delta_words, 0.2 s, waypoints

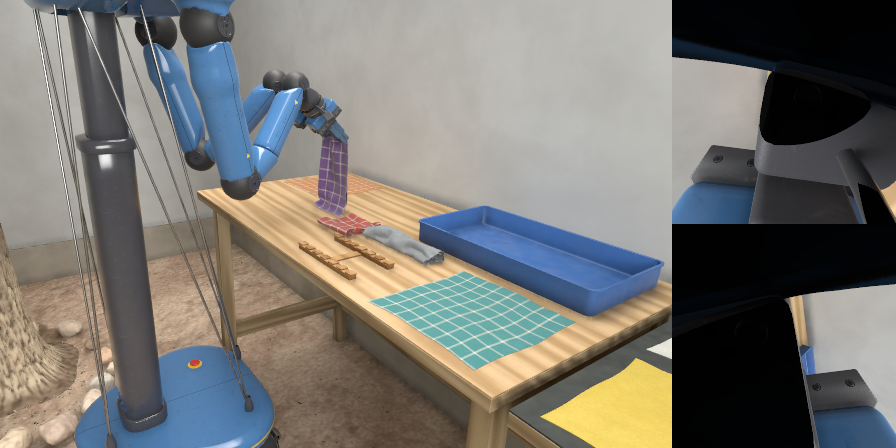R 22 234 1486, 59 69 42, 59 -72 36, 3. L -33 230 1566, 63 68 37, -57 73 -38, 4. Base. Camera 478, 0 32 95, 100 -1 0

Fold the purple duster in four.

R right 8 down 2 away 5 tipnear 1 tipleft 1 open 2 L right 7 down 3 away 5 tipnear 1 tipleft 1 open 2 B500500500
